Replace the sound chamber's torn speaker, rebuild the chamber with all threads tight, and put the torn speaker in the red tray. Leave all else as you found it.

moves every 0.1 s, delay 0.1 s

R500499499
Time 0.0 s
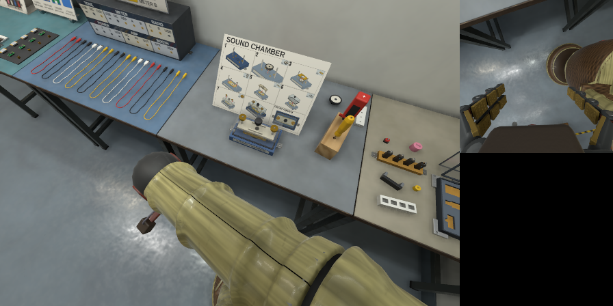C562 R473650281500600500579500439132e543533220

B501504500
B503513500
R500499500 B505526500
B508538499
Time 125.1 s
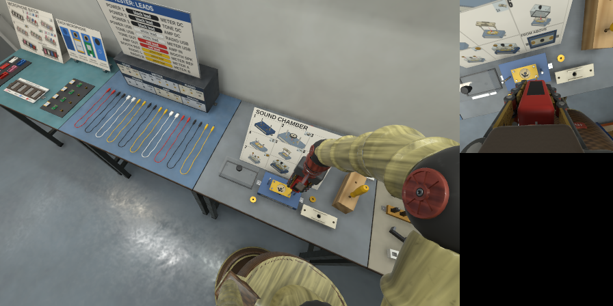C562 R571700320500600500581500442041e558545259

R506495512
R509497519
R508500517
R505501511
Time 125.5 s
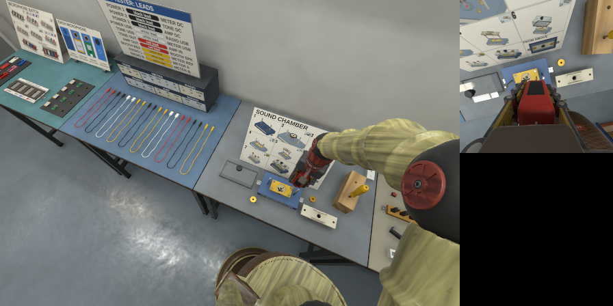C562 R573698325500600500581500442041e559546262

R502500504
hold
hold
hold
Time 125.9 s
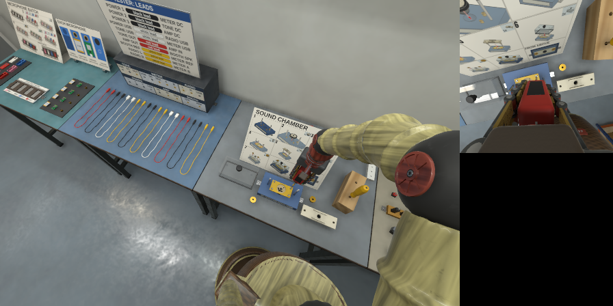C562 R574700328500600500581500442041e560547264

R501501499
R500504499
R500504499
R500502498
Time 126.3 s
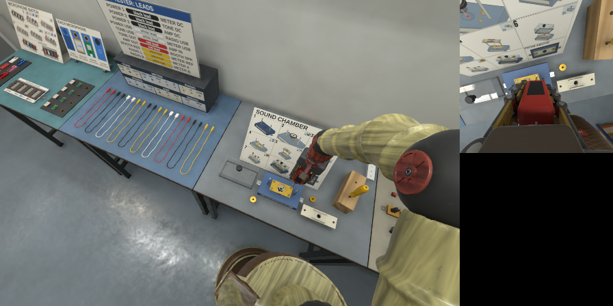C562 R575701328500600500581500442041e560548265

R500503497
R500505497
R500505497500499500500
R500507497
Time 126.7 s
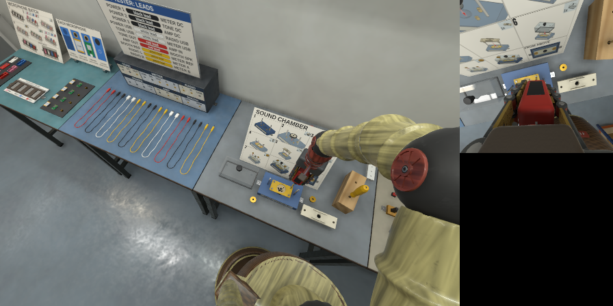C562 R575702328500600500581500442041e561549267

hold
R500507497
hold
hold
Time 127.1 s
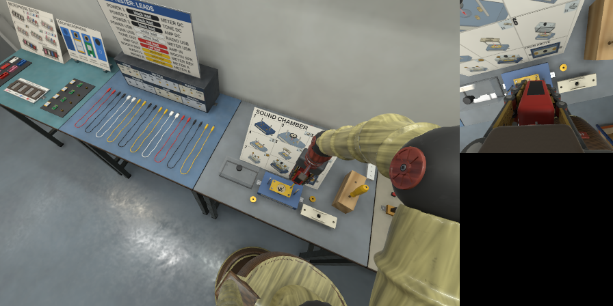C562 R575703329500600500582500442041e561549268

R500507496500500500500
hold
hold
hold
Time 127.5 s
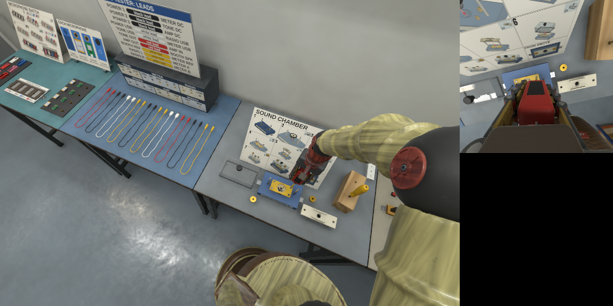C562 R575703329500600500582500442041e561549268

hold
hold
hold
R500507497
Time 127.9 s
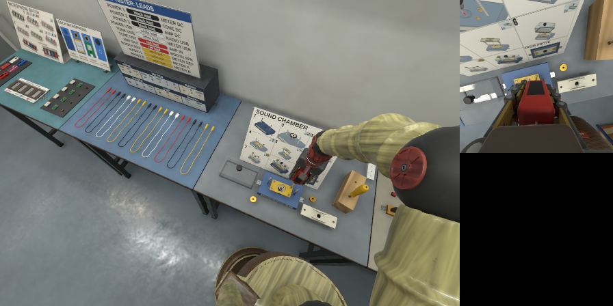C562 R575702329500600500582500442041e561549268

hold
hold
R499507496
hold
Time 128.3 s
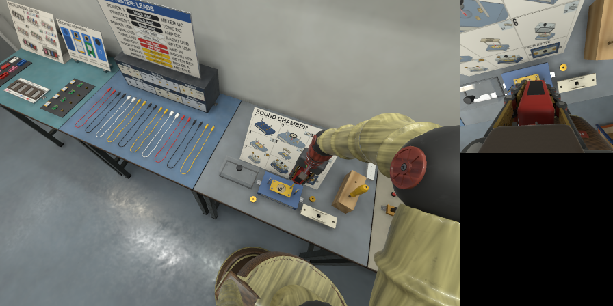C562 R575702329500600499582500442041e561549268

hold
R500507497
hold
hold
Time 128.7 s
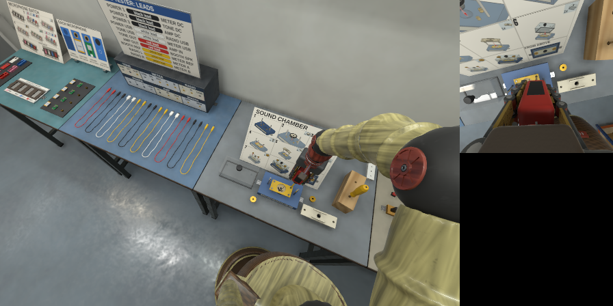C562 R575702329500600500582500442041e561549268

hold
hold
hold
hold
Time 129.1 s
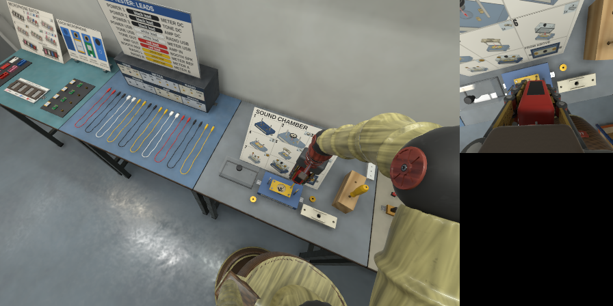C562 R575702329500600500582500442041e561549268

R500502496
R500498496
R499495497
R499493497
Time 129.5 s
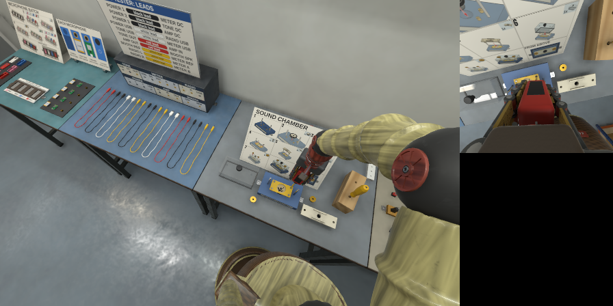C562 R575702328500600500582500442041e560549266

R499491498
R498492498
R497493500
R494493502
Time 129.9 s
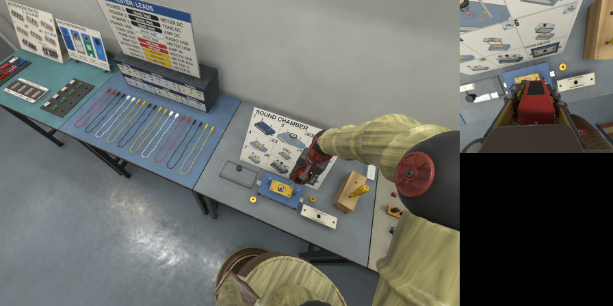C562 R574700328500600500582500442041e560547264

R486494506
R477497510
R469498513
R466498515
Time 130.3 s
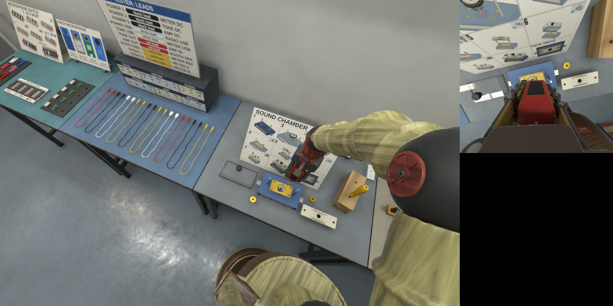C562 R568699331500600499582499442041e557547266

R473499512
R483501506
R494500502
hold
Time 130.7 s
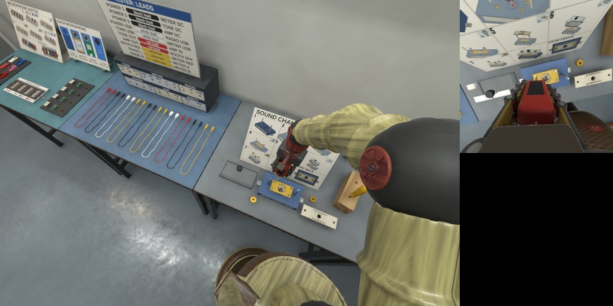C562 R557699336501600499582499442041e553549269

hold
hold
hold
hold
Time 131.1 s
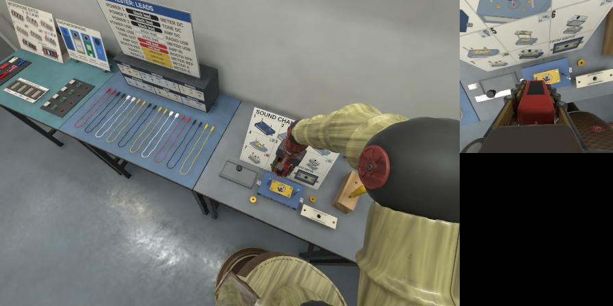C562 R556700336500600500582500442041e552549269

R499501498
R500504498
R500504498
R500502499
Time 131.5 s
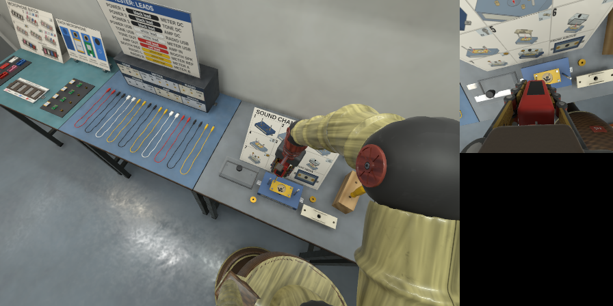C562 R556701336500600500582500442041e552550270

R500502498
R500504497
R500505497
R500507497
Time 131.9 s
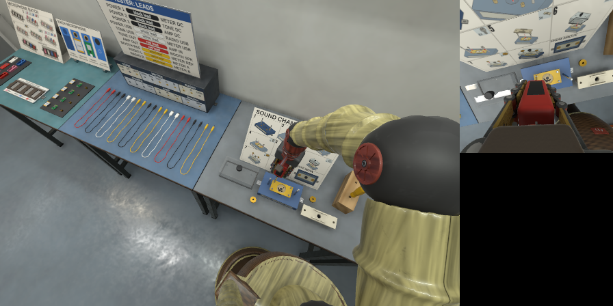C562 R556702337500600500582500442041e552551272

hold
R500508496
hold
hold
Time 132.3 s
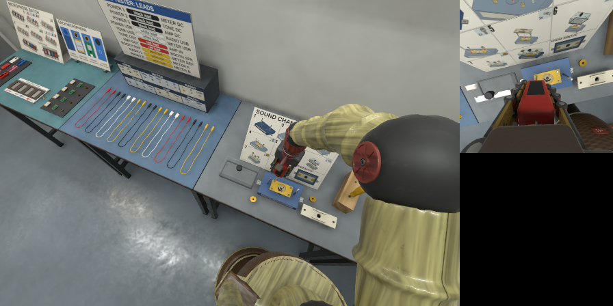C562 R556702337500600500582500442041e552551272

hold
hold
hold
hold
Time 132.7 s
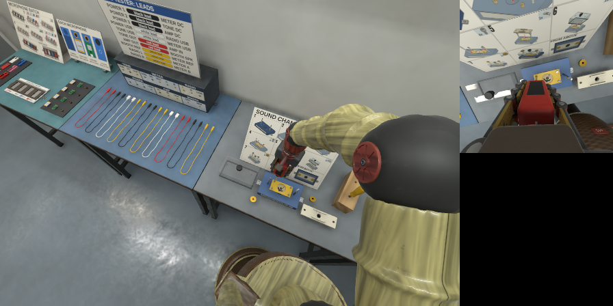C562 R556702338500600500582500442041e552551273

hold
R500508496
hold
hold
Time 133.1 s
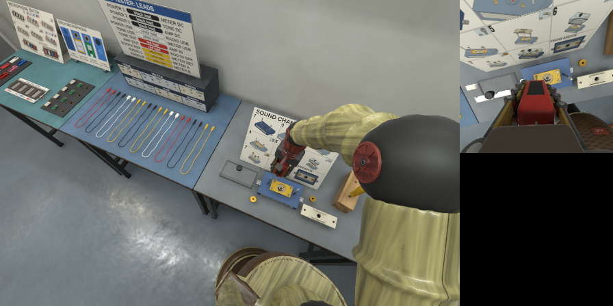C562 R556702338500600500582500442041e552551273

hold
R500508496
hold
hold
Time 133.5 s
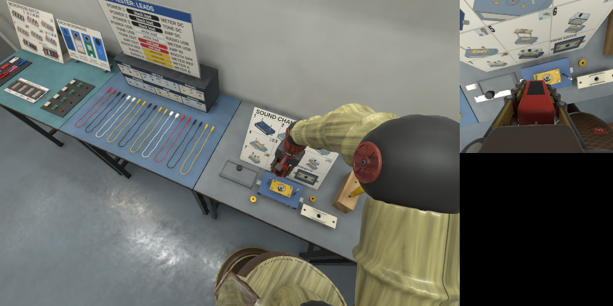C562 R556702338500600500582500442041e552551272

R500508497
hold
hold
R500508496
